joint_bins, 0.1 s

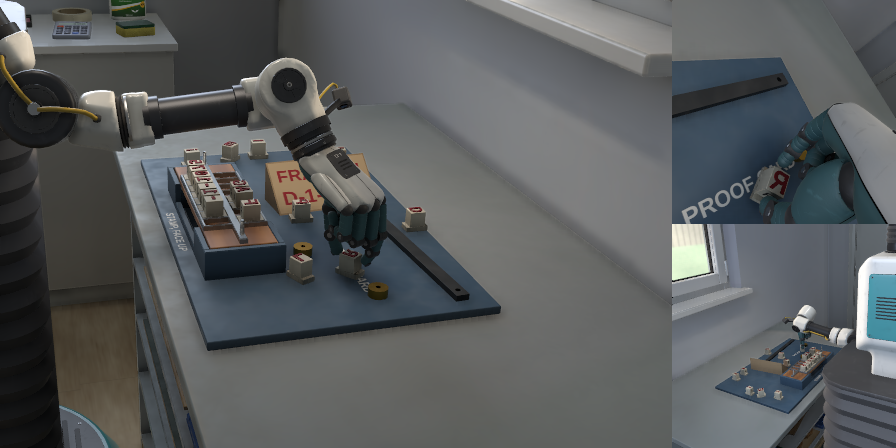R joints 23 19 74 -11 -73 51, 528 -455 46, 0 1 -100, 60 -80 0, 18, tips 15 24 124, 15 69 125, 6 43 74, -10 40 66, -22 39 60. Torso joints 412. Base. Camera 153 -1426 548, 31 86 -41, 95 -32 5

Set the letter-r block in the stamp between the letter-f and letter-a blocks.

128 128 128 128 128 128 31 128 129 128 128 127 128 128 128 128 128 128 128 128 128 128 128 128 128 128
